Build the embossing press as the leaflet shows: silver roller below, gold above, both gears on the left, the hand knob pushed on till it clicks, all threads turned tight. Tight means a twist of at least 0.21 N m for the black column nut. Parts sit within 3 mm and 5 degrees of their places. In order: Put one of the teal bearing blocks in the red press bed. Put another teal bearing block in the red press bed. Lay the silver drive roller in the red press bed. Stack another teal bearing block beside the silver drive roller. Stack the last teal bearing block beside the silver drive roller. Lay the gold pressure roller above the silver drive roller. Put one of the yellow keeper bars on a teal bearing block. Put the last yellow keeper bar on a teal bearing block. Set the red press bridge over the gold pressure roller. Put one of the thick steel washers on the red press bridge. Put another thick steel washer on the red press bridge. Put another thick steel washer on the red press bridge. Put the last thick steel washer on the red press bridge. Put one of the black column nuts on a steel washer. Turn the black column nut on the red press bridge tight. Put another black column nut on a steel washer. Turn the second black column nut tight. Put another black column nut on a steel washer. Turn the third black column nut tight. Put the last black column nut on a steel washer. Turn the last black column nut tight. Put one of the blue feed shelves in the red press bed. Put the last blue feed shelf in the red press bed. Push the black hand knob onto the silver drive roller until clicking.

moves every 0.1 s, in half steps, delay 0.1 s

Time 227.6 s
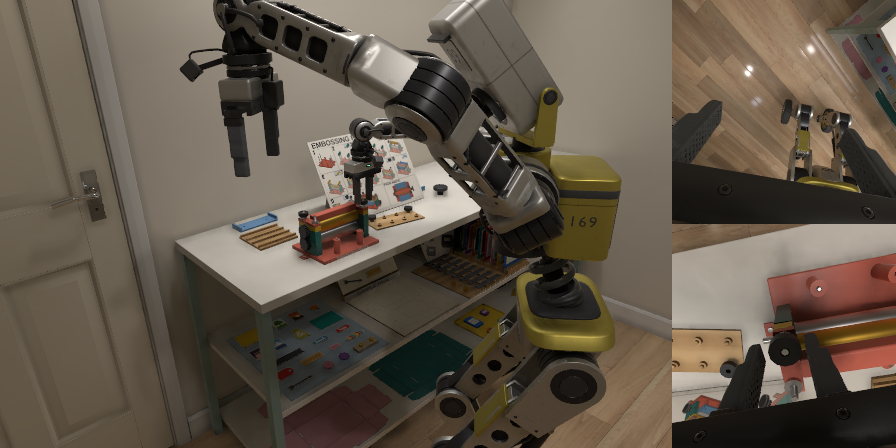C522 R514626594500600500434500425038e585575609 L467550430500600500525500597110e526524401

R500500500500482498500
R500502502500570498500
R500502500500610500500
R500502502500618500500e504498500
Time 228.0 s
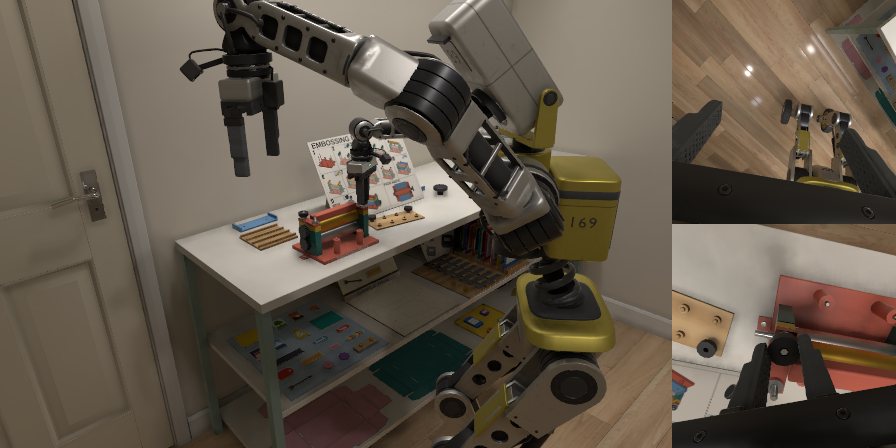C522 R514625594500600500456500410027e584575609 L467550430500600500525500597110e526524401

R502502502500618500500
R502502502500616500500
R502502502500616498500
R502502502500618498500e500494498
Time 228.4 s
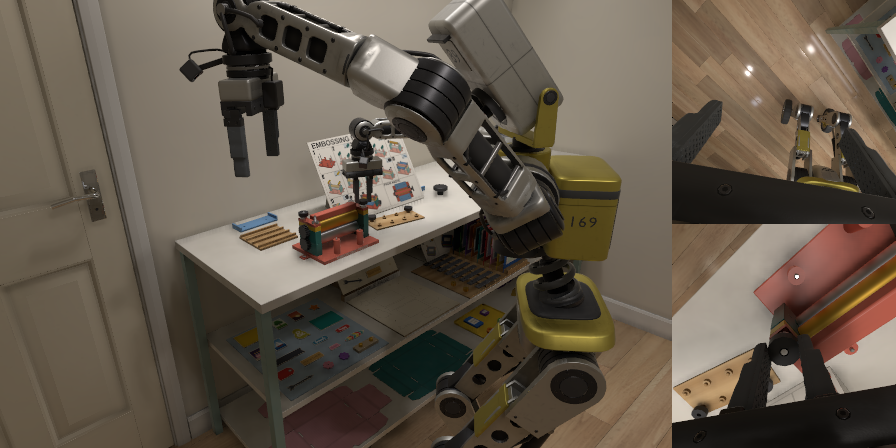C522 R514625594500600500401500488027e584575609 L467550430500600500525500597110e526524401

R502502502500618500500
R502502502500618498500
R502502502500616498500
R504502502500616500500
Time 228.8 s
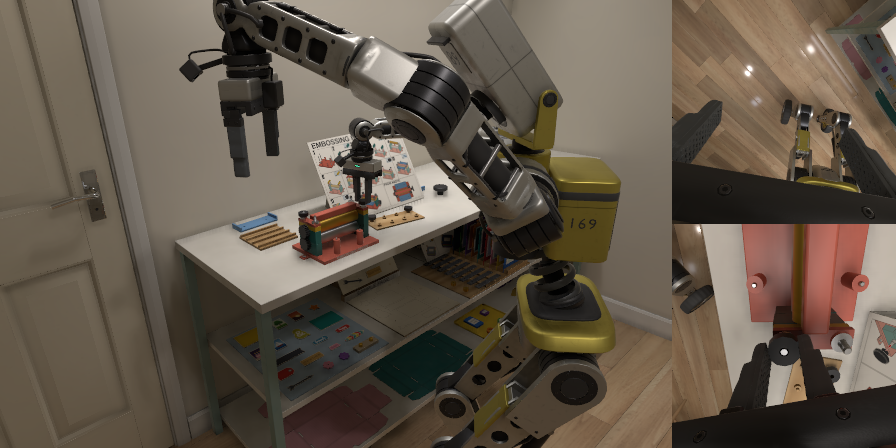C522 R514625594500600500421500562027e584574609 L467550430500600500525500597110e526525401

R504502500500618498500
R504502500500618498500e502496500
R504502500500616498500
R504502500500616498500
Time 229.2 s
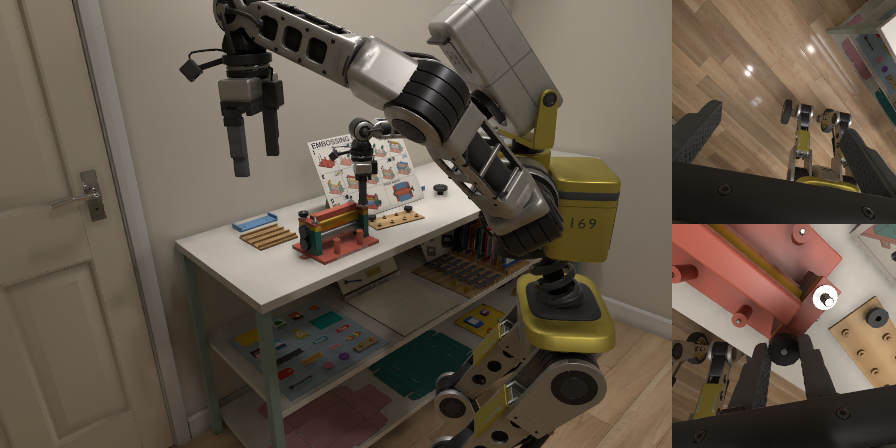C522 R514626594499600500510500600027e585574609 L467550430500600500525500597110e526525401

R504502500500618498500
R504502500498618498500
R502502500500616500500e502496500
R502502500500616500500
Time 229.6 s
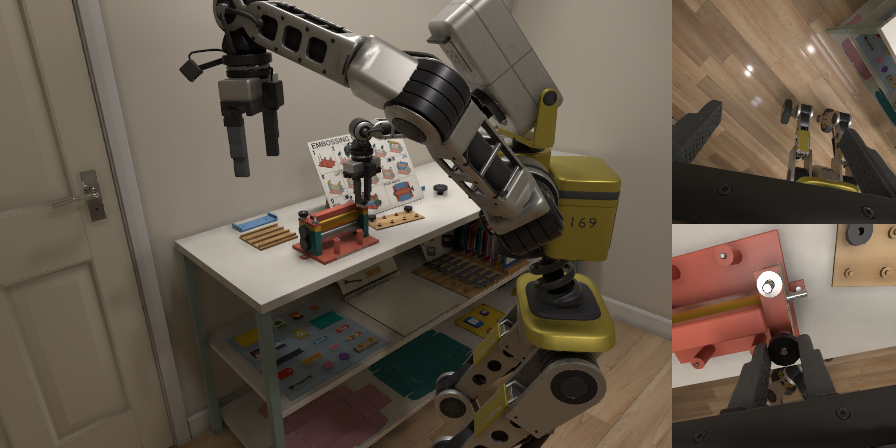C522 R514626594500600500583500555027e584575609 L467550430500600500525500597110e526524401

R502502500498618500500
R502502500498618500500
R502502500498616500500
R502502500500608500500e500494498
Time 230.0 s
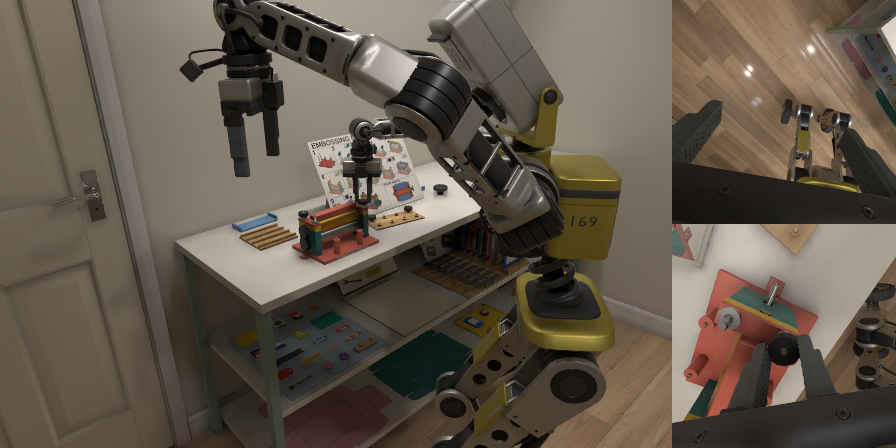C522 R514626594500600500595500470027e585574609 L467550430500600500525500597110e526524400

R502502500500568500500
R500502500500524500500
hold
hold
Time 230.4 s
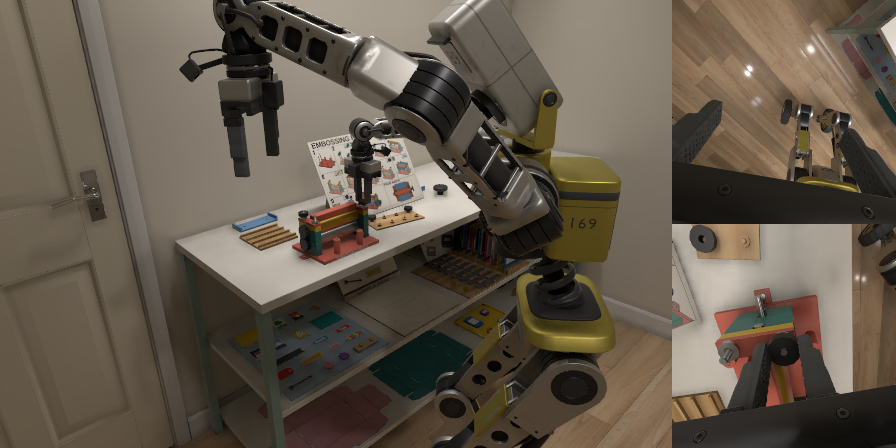C522 R514626594500600500567500426027e585574609 L467550430500600500525500597110e526525401

R500502500500450500511
R502502500500400500500
R500500500500382500500
R500498500500382500500
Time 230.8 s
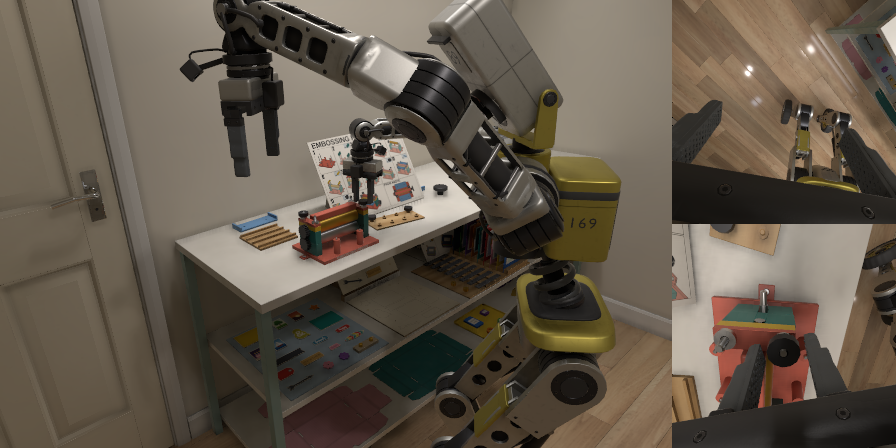C522 R514626594500600500589500455038e585574609 L467550430500600500525500597110e526525401

R498498500500382500500
R500500500500382500500e502498500
R500500500500384500500
R500500500500384500500
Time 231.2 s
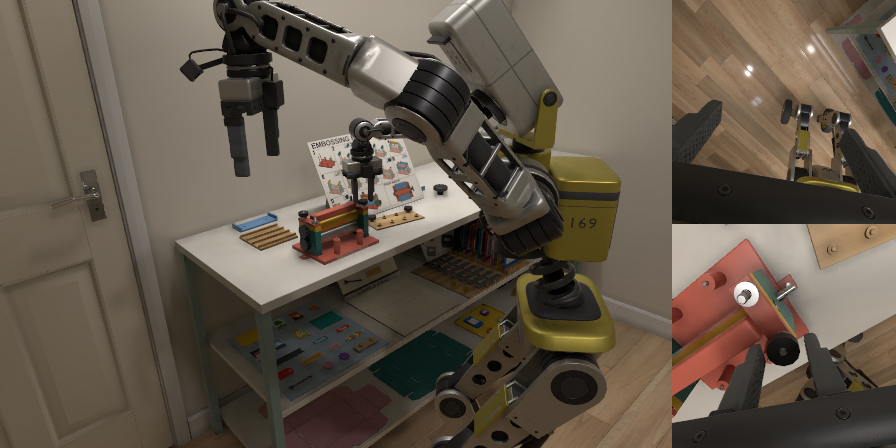C522 R514626594500600500591500542038e585574609 L467550430500600500525500597110e525524401

R500500500500382500500
R500500500500382500500e502498500
R500500500500382500500
R500500500500382500500
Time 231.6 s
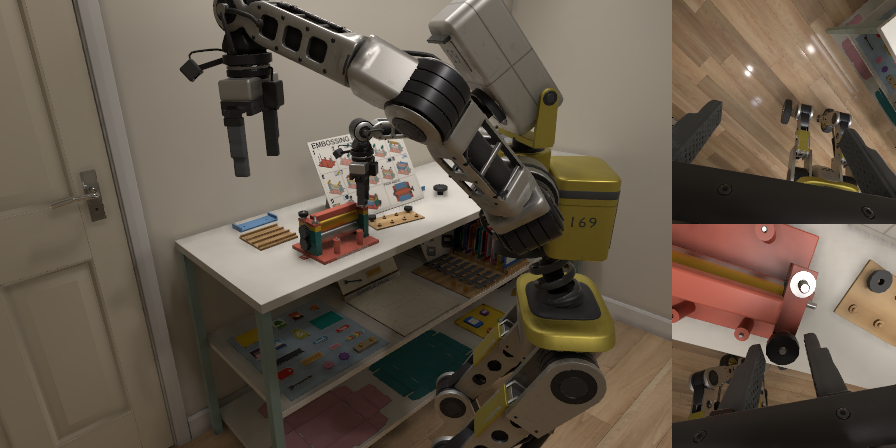C522 R514626594500600500524500597038e584575609 L467550430500600500525500597110e526524401

R500500500500384500500
R500500500500384500500
R500500500500382500500e500494498
R500500500498382500500
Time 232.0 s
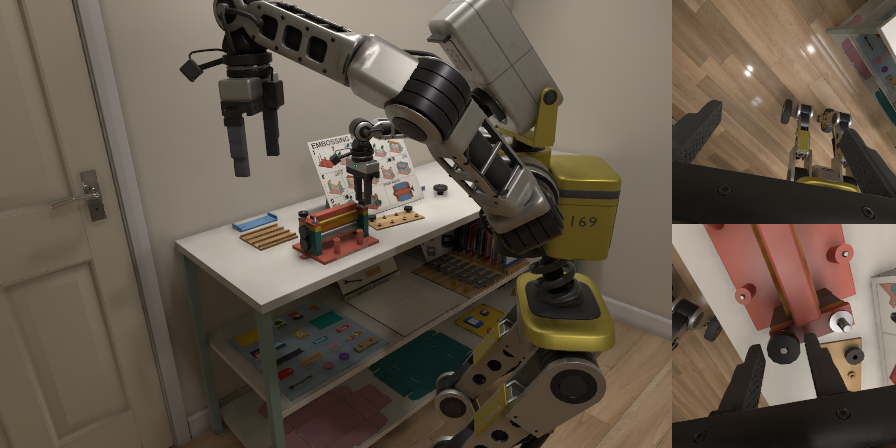C522 R514626594500600500449500586038e584575609 L467550430500600500525500597110e526524401

R500498500498382500500
R500500500500382500500
R500502500500384500500
R500500500500384500500
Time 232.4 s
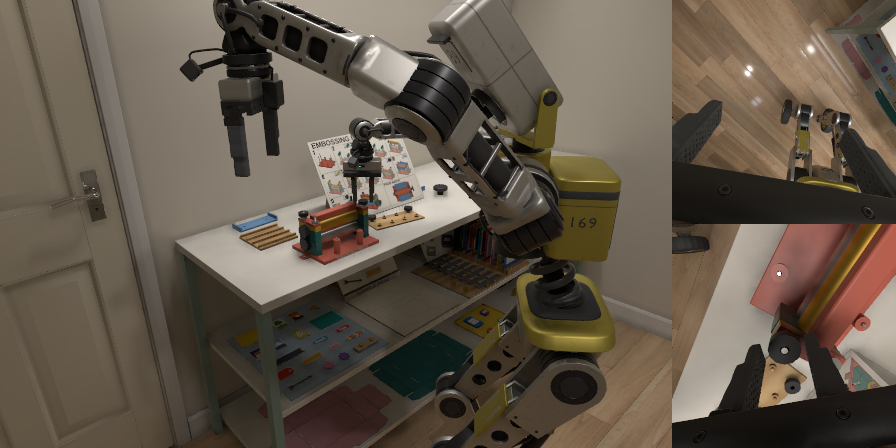C522 R514626594500600500400500502038e585575609 L467550430500600500525500597110e526524401

R500500500500382500500e502498500
R500500500500382500500
R500500500500382500500
R500500500500400500479
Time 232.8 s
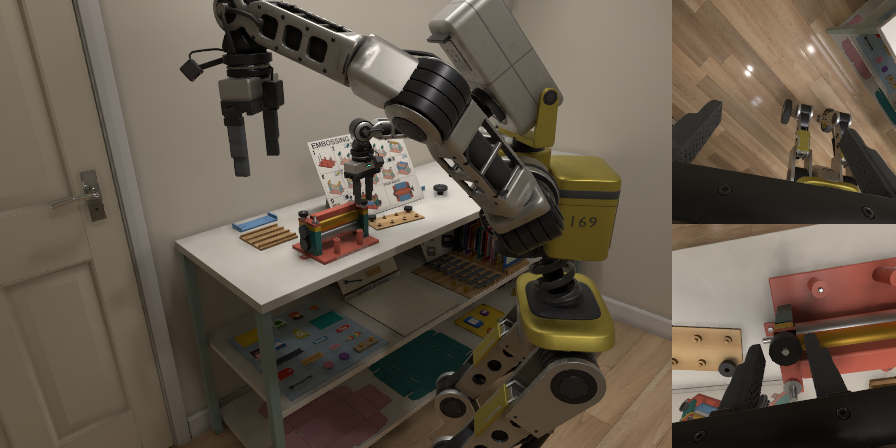C522 R514626594500600500436500423038e585575609 L467550430500600500525500597110e526524401

R500500500500482500500
R500500500500570500500e500492498
R500500502500610500500
R500500502500618500500
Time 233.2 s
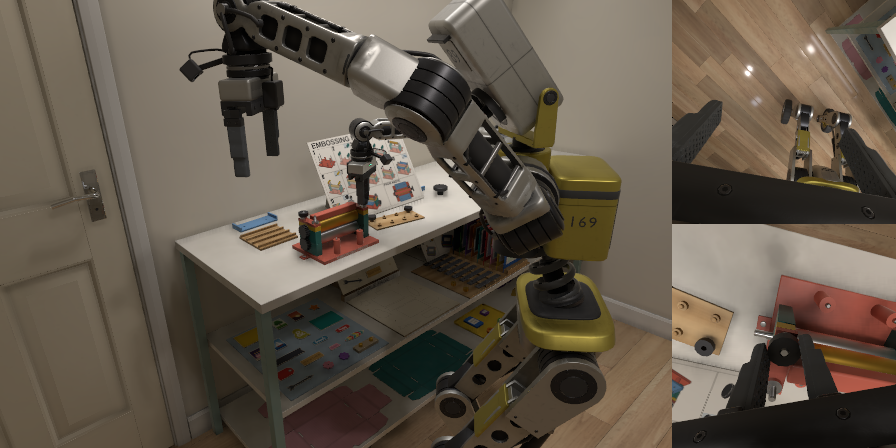C522 R514626594500600500459500409029e585575609 L467550430500600500525500597110e526524401

R500500502500620500500
R502500502500618500500
R502500502500618500500
R502500502500618500500
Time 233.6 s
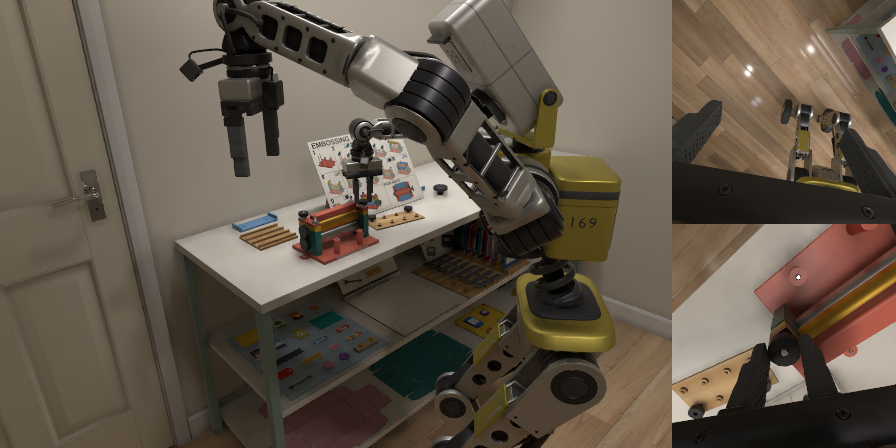C522 R514626594500600500401500485029e584575609 L467550430500600500525500597110e526524401

R502500502500618500500e502496500
R502500502500618500500
R502500502500620498500
R504500502500620498500
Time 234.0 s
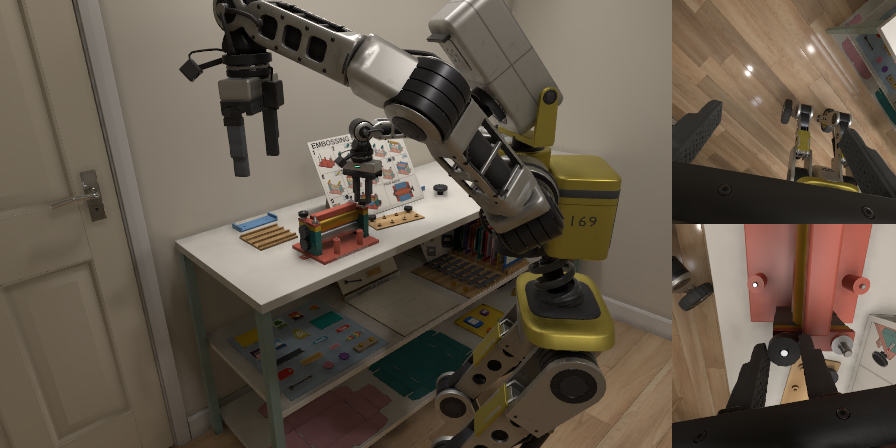C522 R514626594500600500427500568029e584574609 L467550430500600500525500597110e526524400

R504500502500618500500
R504500500500618500500e500496498
R504500500500618498500
R504500500498618498500
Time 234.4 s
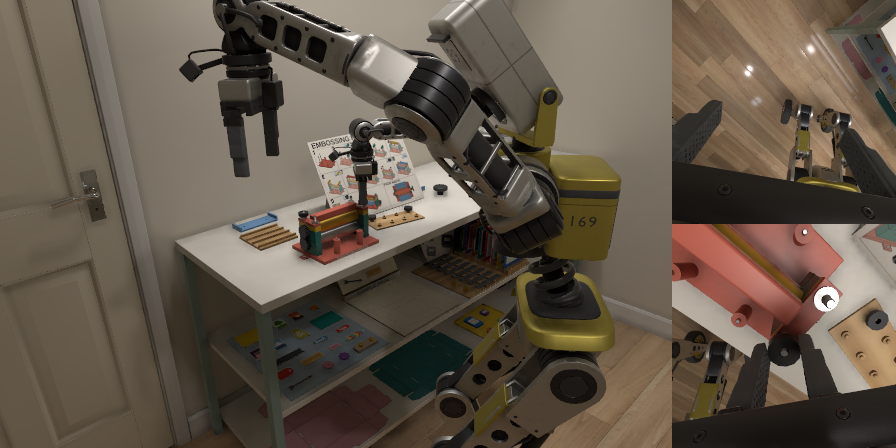C522 R514626594499600500508500600029e585575609 L467550430500600500525500597110e526524401

R504500500498618498500
R504500500500618500500e502496500
R504500500500618500500
R502500498498618500500
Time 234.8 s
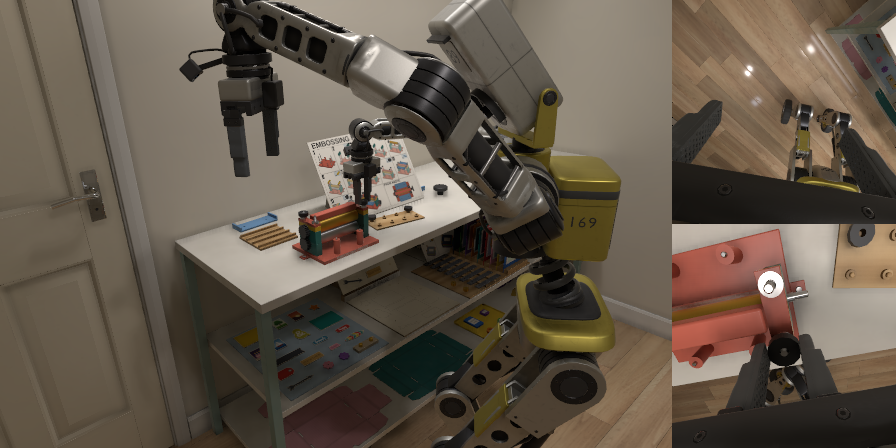C522 R514626594500600500582500557029e585574609 L467550430500600500525500597110e526524401

R502500498498618500500
R502500498500618500500
R502500498500618500500e500494498
R502500498500610500500
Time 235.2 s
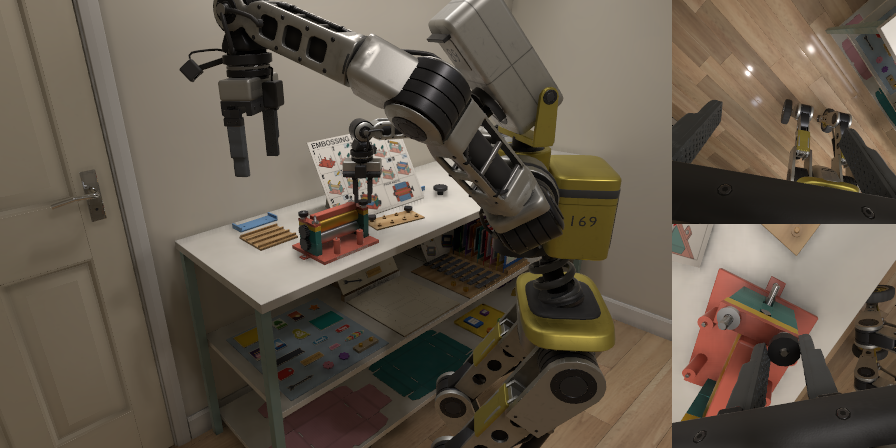C522 R514626594500600500596500471029e585575609 L467550430500600500525500597110e526524401

R502500500500568500500
R500500500500524500500
hold
hold
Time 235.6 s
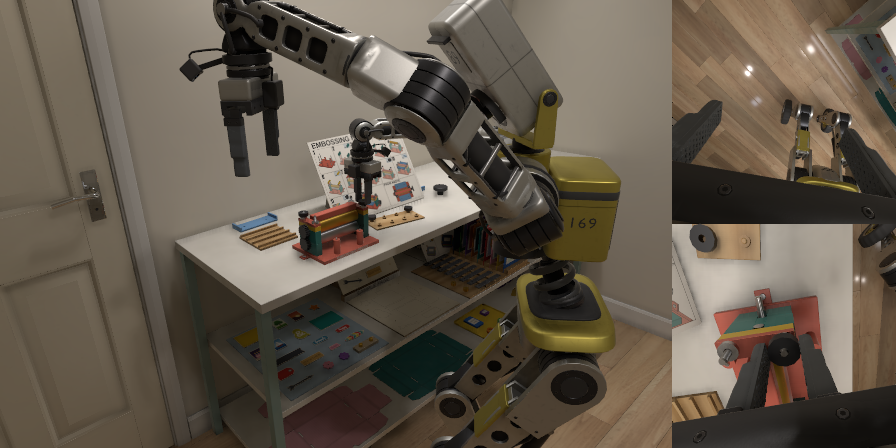C522 R514626594500600500568500427029e585574609 L467550430500600500525500597110e526525401

R500500500500450500510
R500500500500400500500
R500500500500384500500
R500500500500382500500
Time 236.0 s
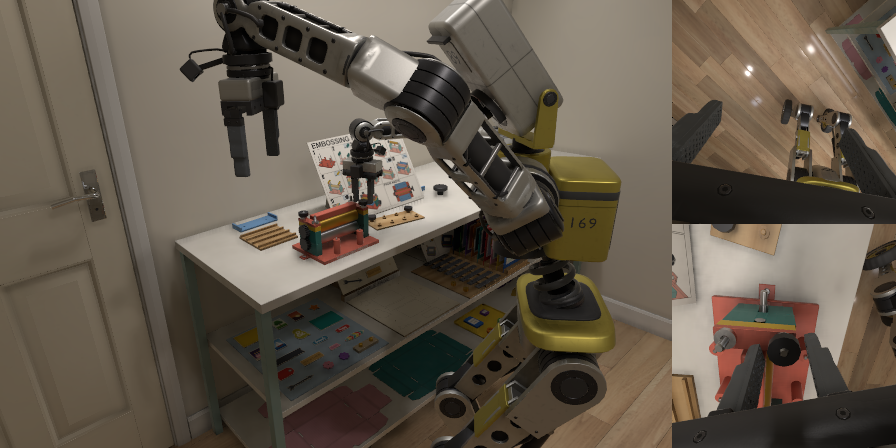C522 R514626594500600500584500446039e585574609 L467550430500600500525500597110e526525401

R500500500500382500500e502498500
R500500500500382500500
R500500500500382500500
R500500500500382500500
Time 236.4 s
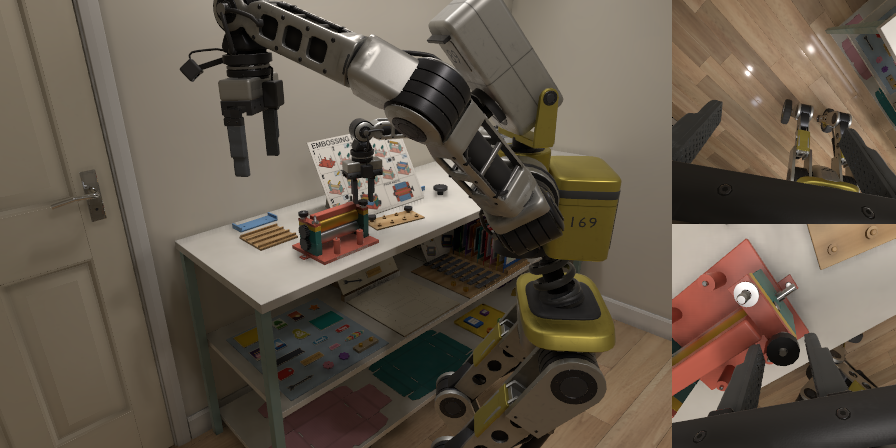C522 R514626594500600500595500532039e585574609 L467550430500600500525500597110e526524401

R500500500500384500500e502498500
R500500500500384500500
R500498500500382500500
R500500500500382500500
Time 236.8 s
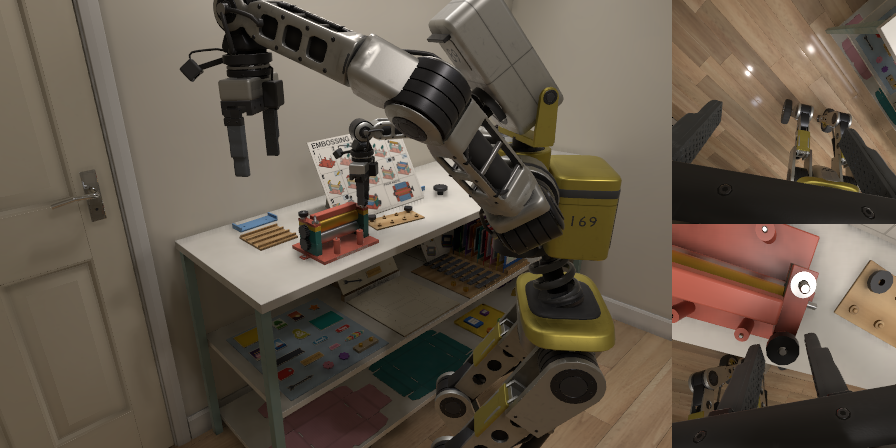C522 R514626594500600500524500597039e585574609 L467550430500600500525500597110e526524401

R500500500500382500500e500496498
R500500500500382500500
R500498500500384500500
R500500500500384500500
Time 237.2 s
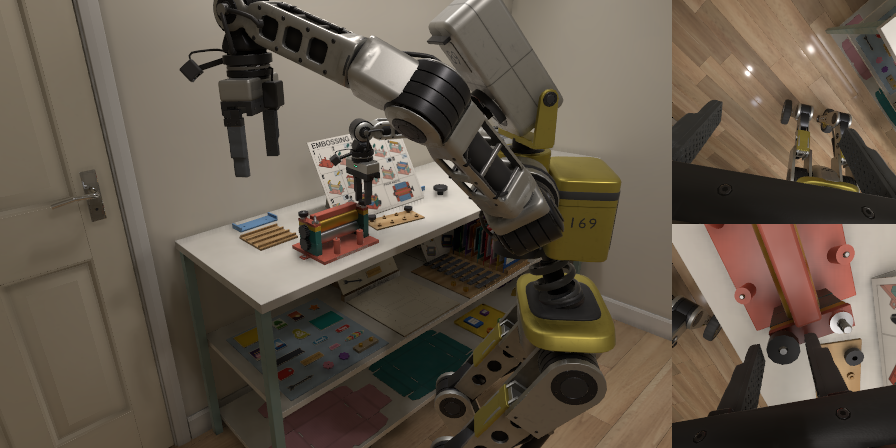C522 R514626594500600500438500579039e585574609 L467550430500600500525500597110e526525401

R500500500498382500500
R500502500498382500500
R500500500500382500500e502496500
R500500500500382500500
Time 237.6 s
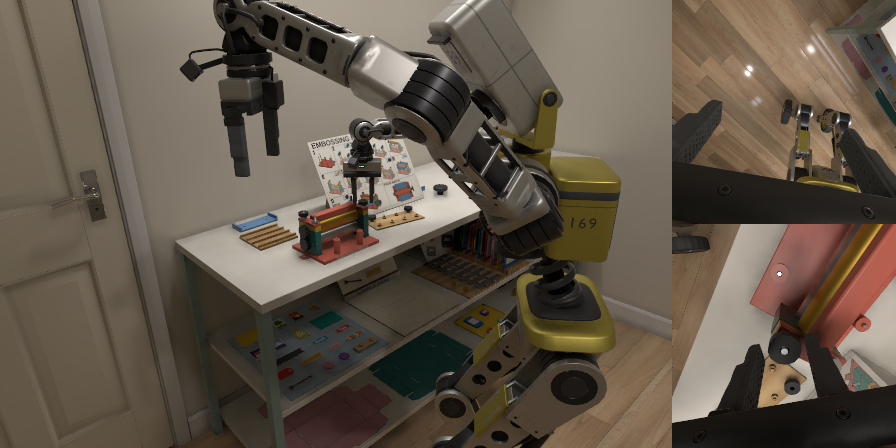C522 R514626594500600499400500501039e584575609 L467550430500600500525500597110e526525401

R500500500500384500500
R500500500500384500500
R500500500500382500500
R500500500500398500478
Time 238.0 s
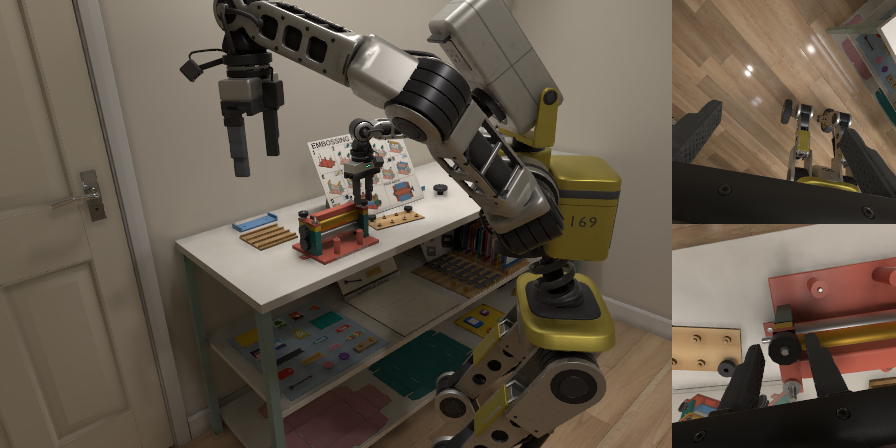C522 R514626594500600500436500423039e584575609 L467550430500600500525500597110e526524401

R500500500500482500500e500494498
R500500502500570500500
R500500502500610500500
R500500502500618500500
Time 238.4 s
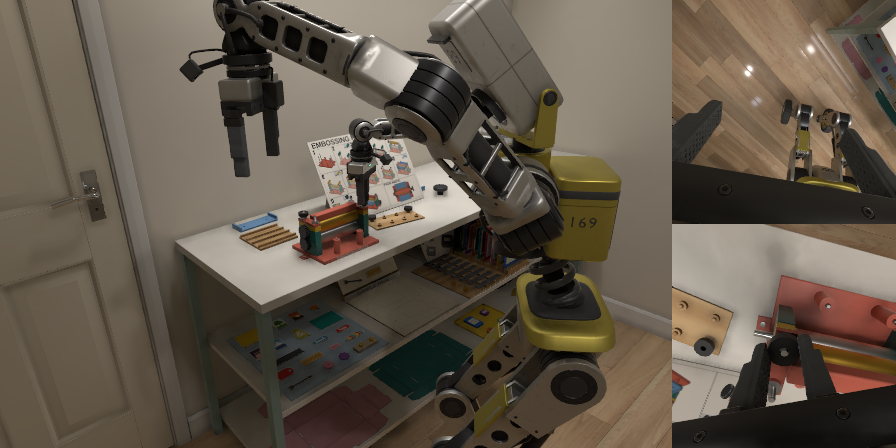C522 R514626594500600499450500413027e584575609 L467550430500600500525500597110e526524401

R500500502500620500500
R502500502500620500500e502498500
R502500502500618500500
R502500502500618498500
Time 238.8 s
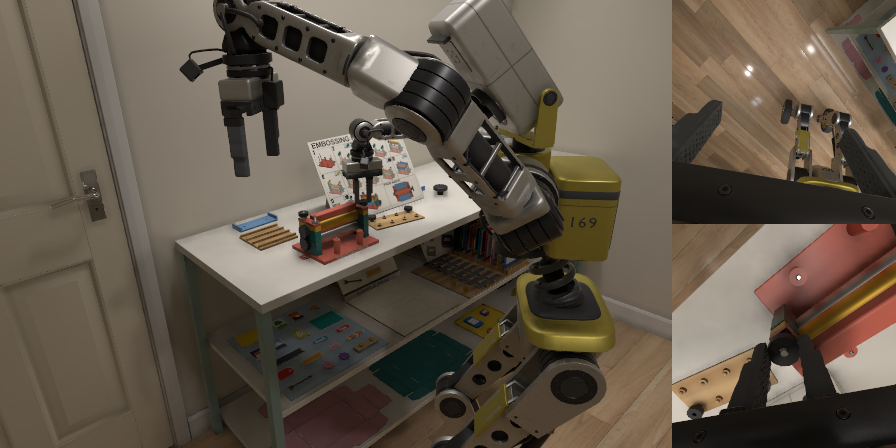C522 R514626594500600499401500485027e585575609 L467550430500600500525500597110e526524401

R502500502500618498500
R502500502500618498500e500494498
R502500502500620498500
R504500502500620498500
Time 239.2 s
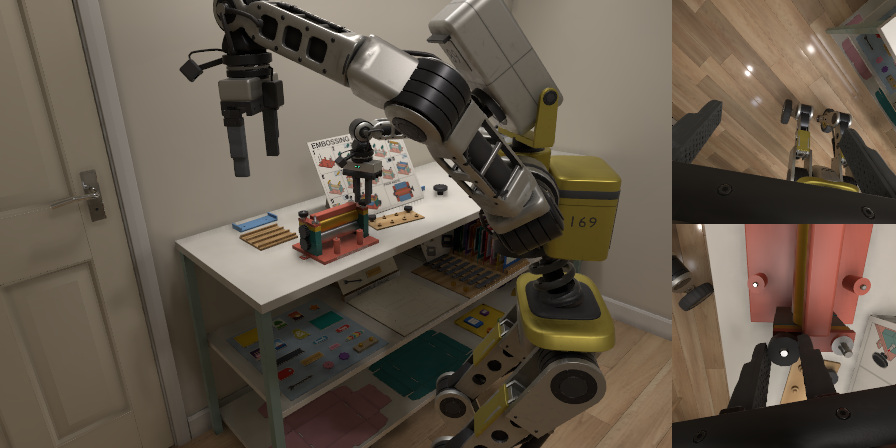C522 R514626594500600499426500567027e585574609 L467550430500600500525500597110e526524401

R504500500500618498500
R504500500500618498500
R504500500500618498500
R504500500500618498500e500496500
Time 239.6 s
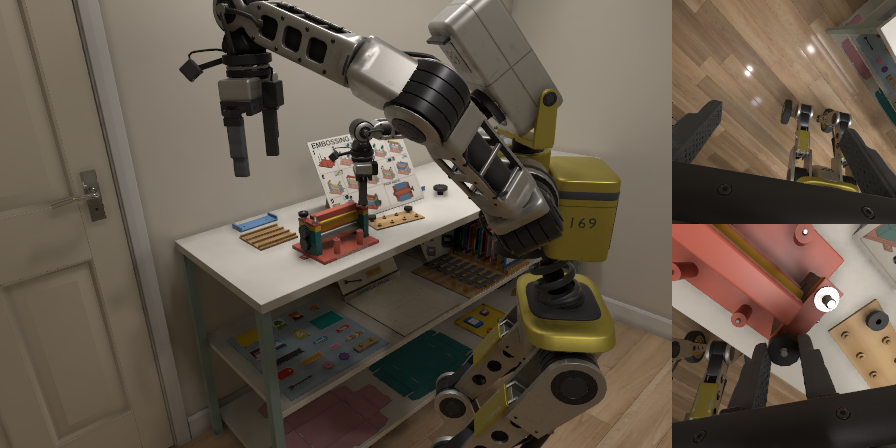C522 R514626594499600500496500600027e585575609 L467550430500600500525500597110e526525401

R504500500498618498500
R502500500498618498500
R502500500498618498500
R502500500500618500500e500494498
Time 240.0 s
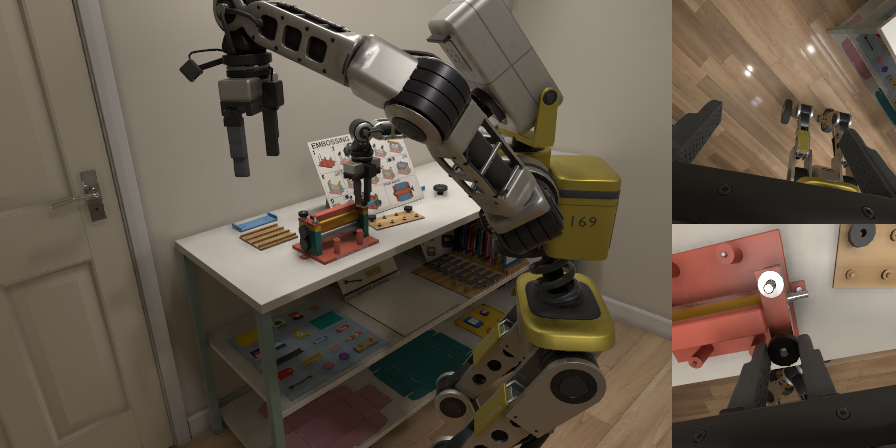C522 R514626594500600500582500557027e584575609 L467550430500600500525500597110e526524401

R502500500500618500500
R502500500500618500500
R502500500500618500500
R502500500500610500500
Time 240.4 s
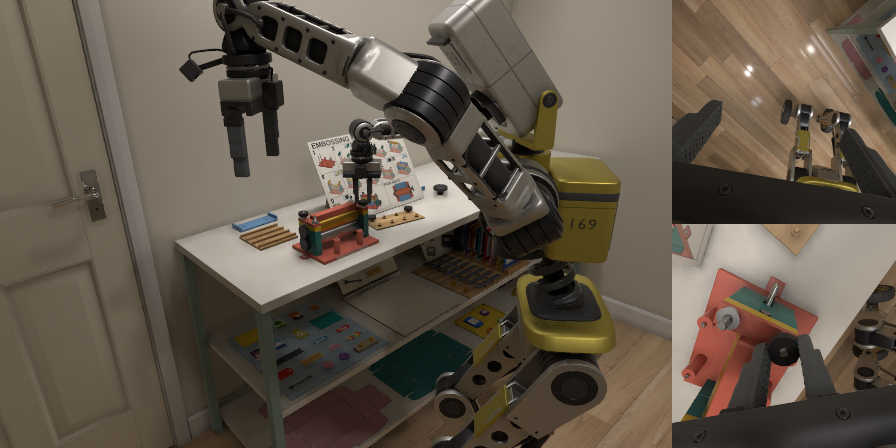C522 R514626594500600500596500471027e585574609 L467550430500600500525500597110e525525401

R502500500500568500500
hold
hold
R500500500500500500500
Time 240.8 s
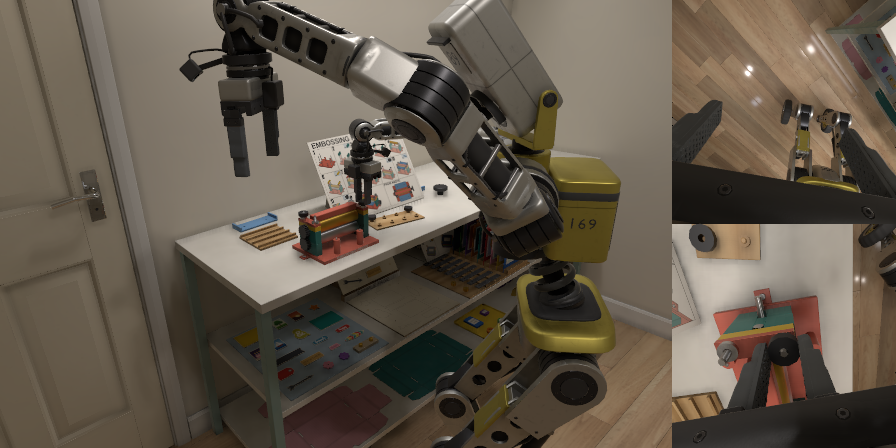C522 R514626594500600500568500427027e585574609 L467550430500600500525500597110e525525401

hold
R502500500500492500511
R502500500500452500500
R500500500500410500500
R498500500500390500500e500496500
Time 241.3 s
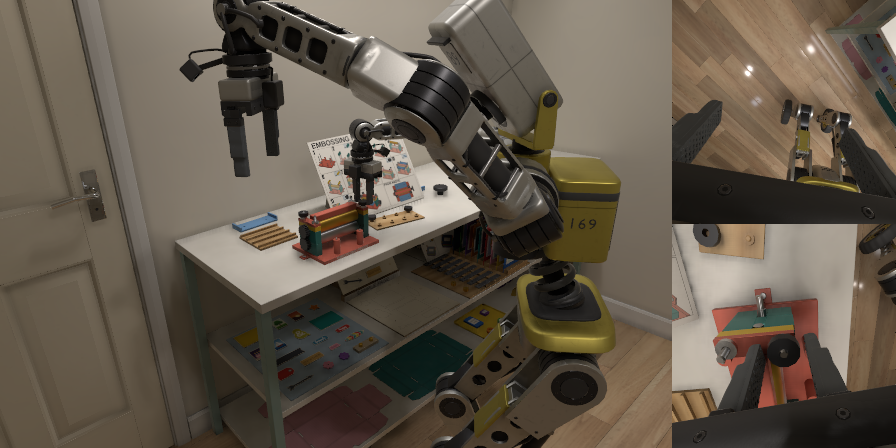C522 R514626594500600500578500438038e585575609 L467550430500600500525500597110e525525401

R498500500500386500500
R500498500500386500500
R500500500500388500500
R500500500500388500500
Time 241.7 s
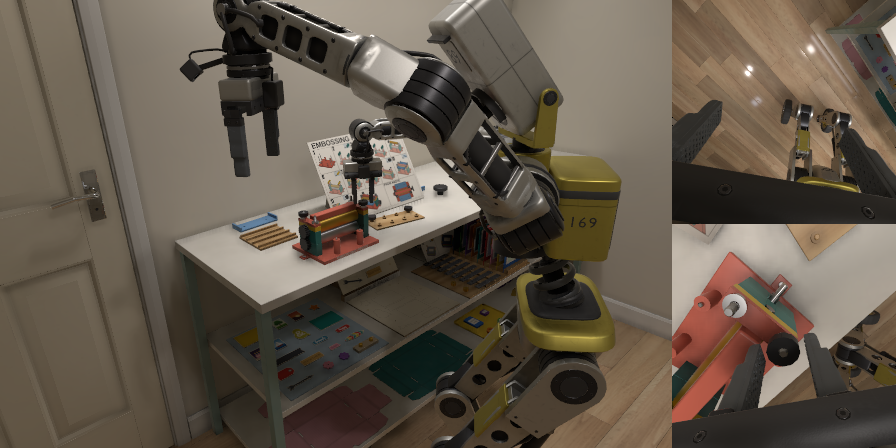C522 R514626594500600500600500507038e584574609 L467550430500600500525500597110e526524401

R500500500500388500500e504498500
R500500500500386500500
R500500500500386500500
R500500500500388500500
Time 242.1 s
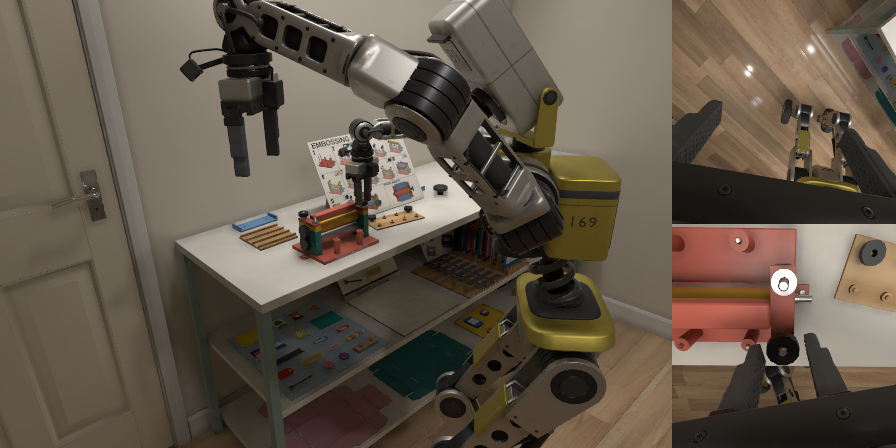C522 R514626594500600500550500586038e584574609 L467550430500600500525500597110e526524401

R500498500500388500500
R500500500500388500500e500494498
R500502500500386500500
R500498500498386500500
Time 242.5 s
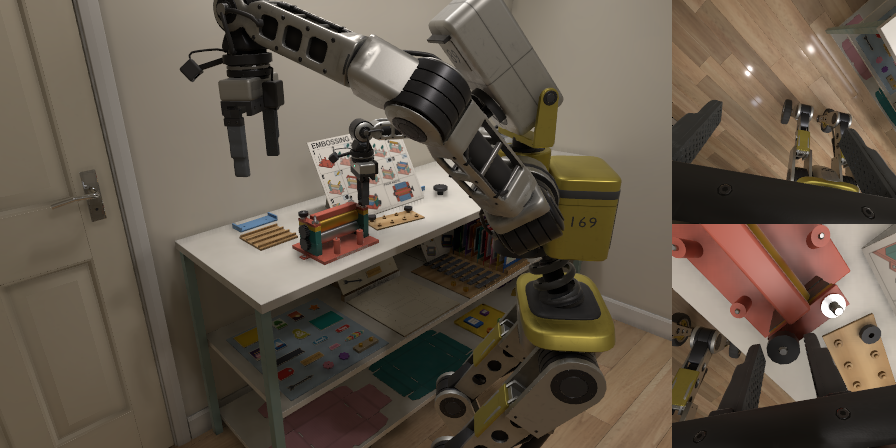C522 R514626594500600500468500595038e584574609 L467550430500600500525500597110e526524401

R502500500498404500479
R500500500500486500500
R500500498500570500500
R500500498500610500500
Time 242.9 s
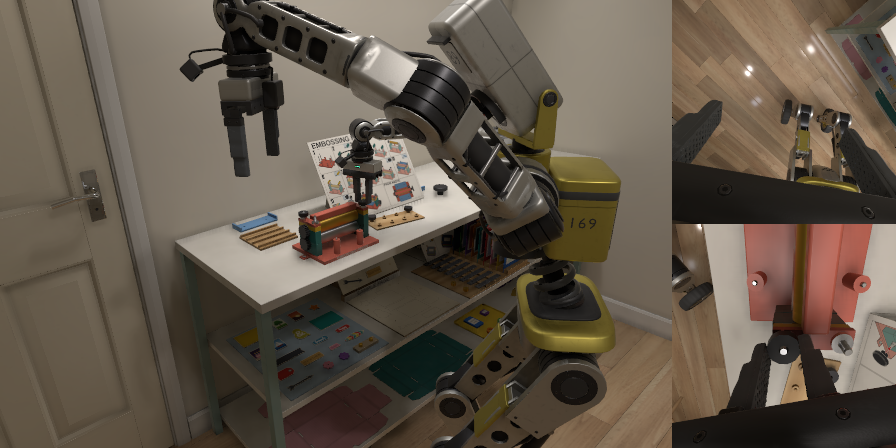C522 R514626594500600500423500564028e585575609 L467550430500600500525500597110e525525401

R500500500500618500500e502496500
R500500500500618500500
R500500500500612500500
R500500500500590500500
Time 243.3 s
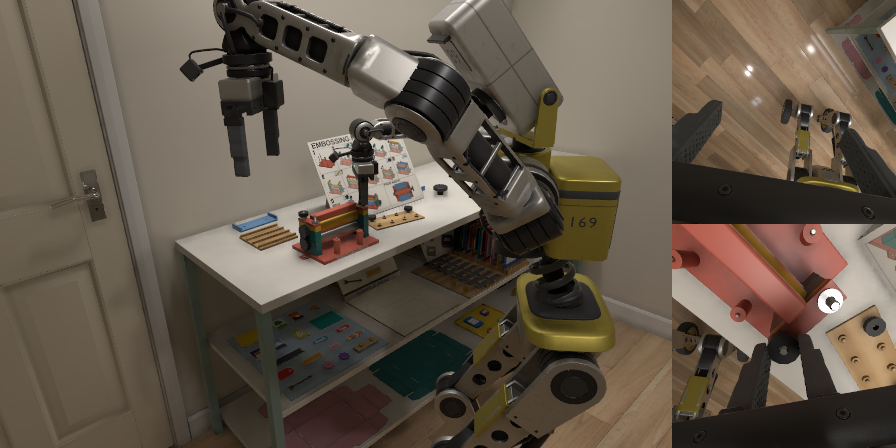C522 R514626594500600500499500600028e585575609 L467550430500600500525500597110e526524401

R500500502500568500500
R500500502500558500500
R500500502500556500500e498492498
R500500502500554500500
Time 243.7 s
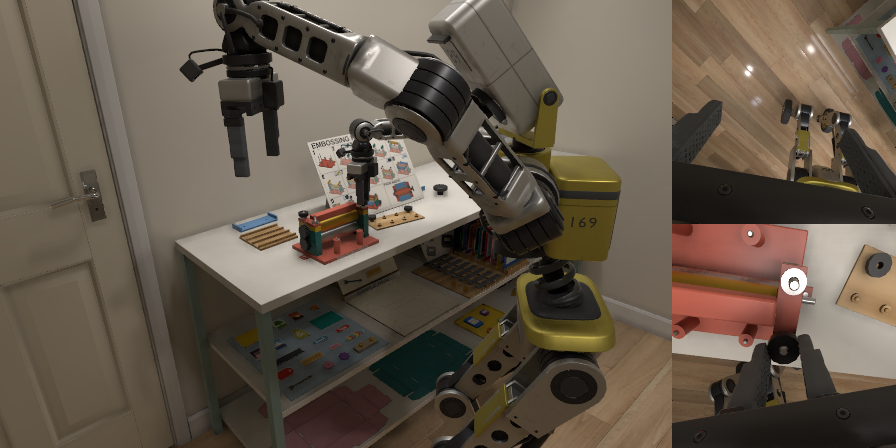C522 R514626594500600500554500584027e585575609 L467550430500600500525500597110e526524401

R500500502500554500500
R500500502500556500500
R502500502500554500500
R502500502500540498500
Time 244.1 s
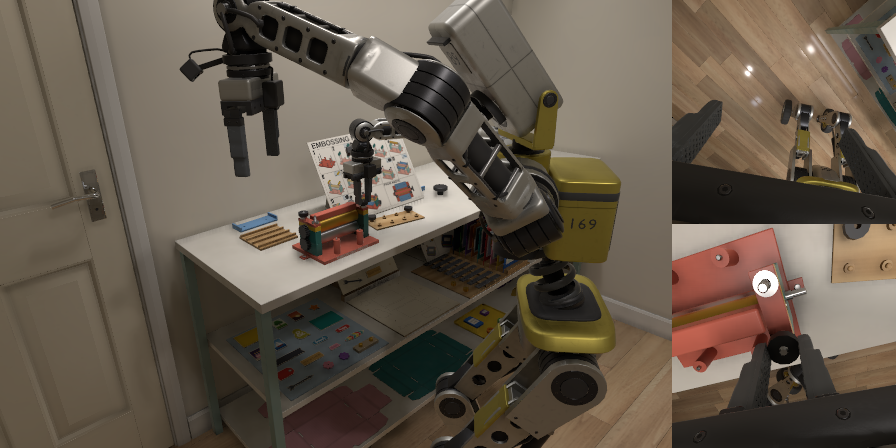C522 R514626594500600500583500556027e585574609 L467550430500600500525500597110e525525401

R502500502500526498500
R502500502500520500500
R502500502500518500500
R502500502500520500500
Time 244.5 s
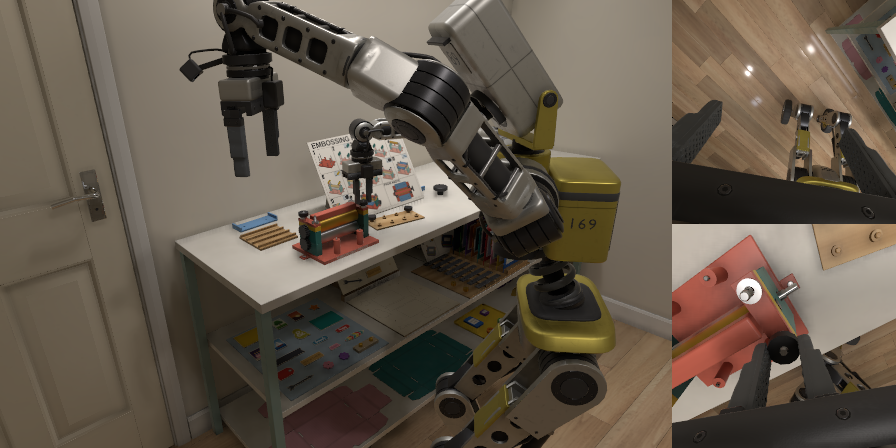C522 R514626594500600499594500535027e585574609 L467550430500600500525500597110e525525401

R502500502500520500500
R502500502500520498500
R500500500500494500500
hold
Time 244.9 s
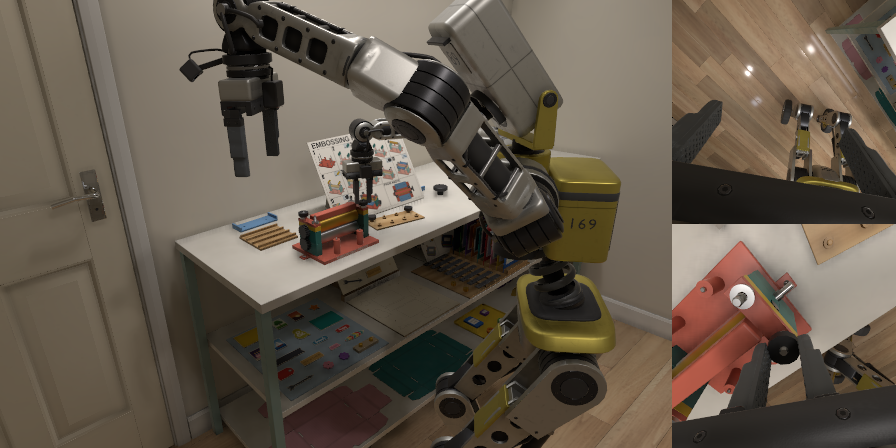C522 R514626594500600499598500522027e585574609 L467550430500600500525500597110e525525401

hold
hold
hold
R500500500500502500500
R500500500500506500500
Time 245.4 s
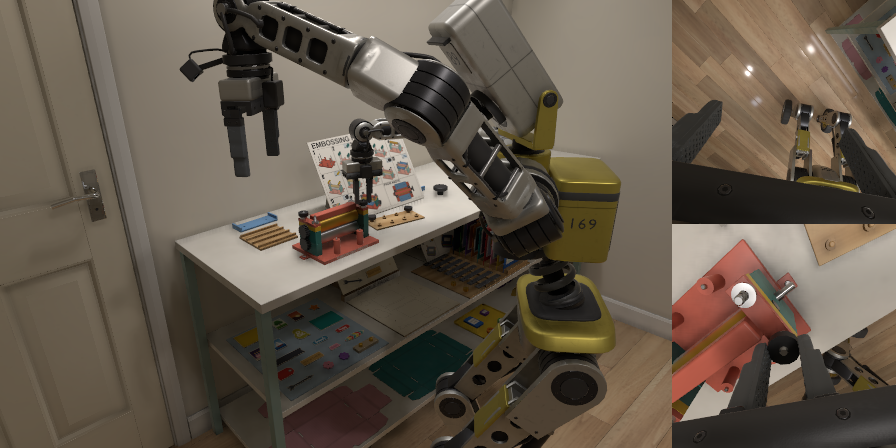C522 R514626594500600499596500527027e585574609 L467550430500600500525500597110e525525401

R500500500500512500500
R500500500500514500500
hold
hold
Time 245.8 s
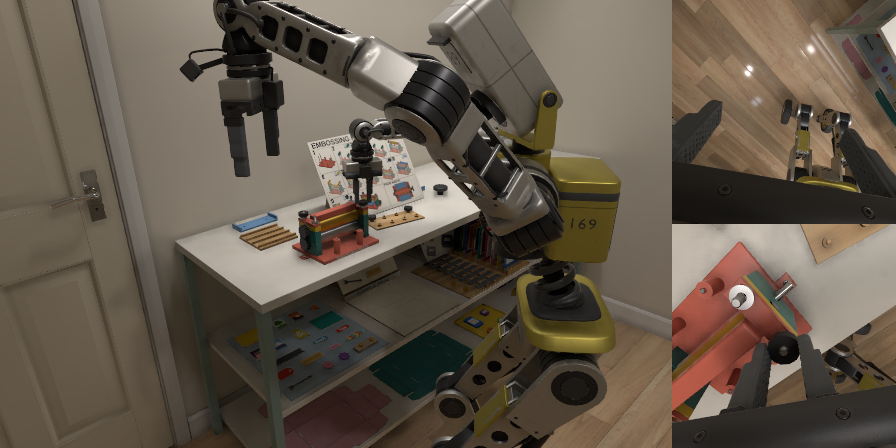C522 R514626594500600499598500521027e585575609 L467550430500600500525500597110e525525401

R500500500500512500500
R500500500500522500500
R500500500500524500500
R500500500500522500500
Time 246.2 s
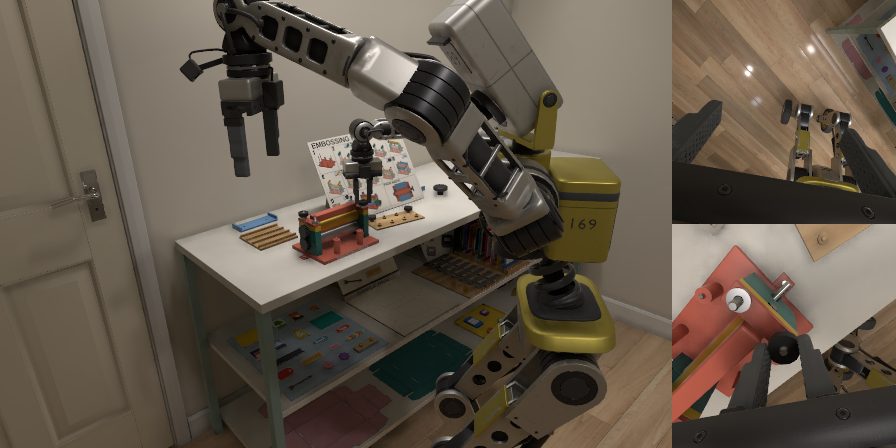C522 R514626594500600499599500513027e585575609 L467550430500600500525500597110e525525401

R500500500500516500500
hold
hold
R500500500500504500512
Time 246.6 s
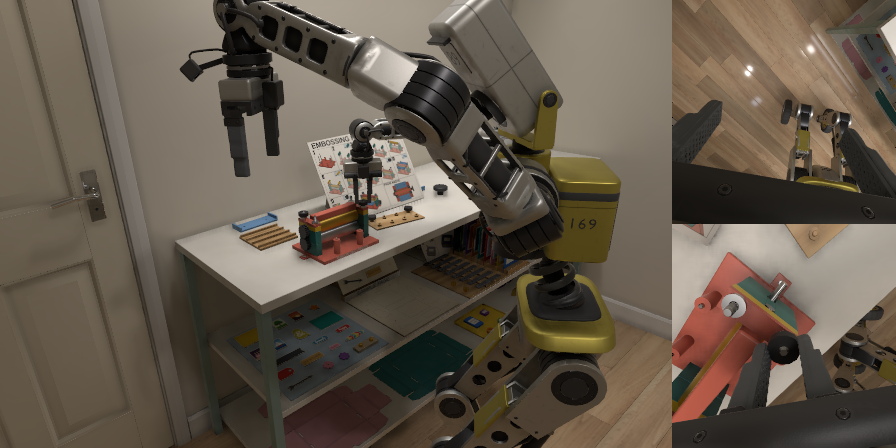C522 R514626594500600499600500504027e585575609 L467550430500600500525500597110e525525401

hold
hold
R500500500500500500500
R500496500
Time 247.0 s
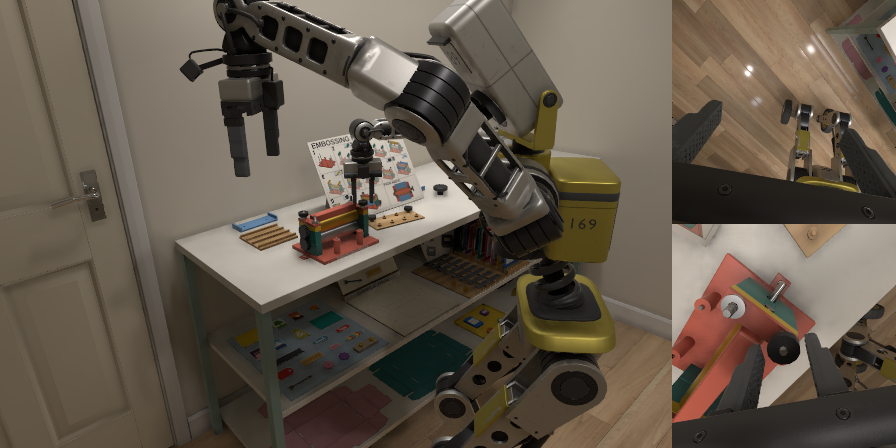C522 R514626594500600499600500502039e585575609 L467550430500600500525500597110e525525401

R502480500500498500500
R505464507500496500500
R526472537500486500500
R546494568500476500500
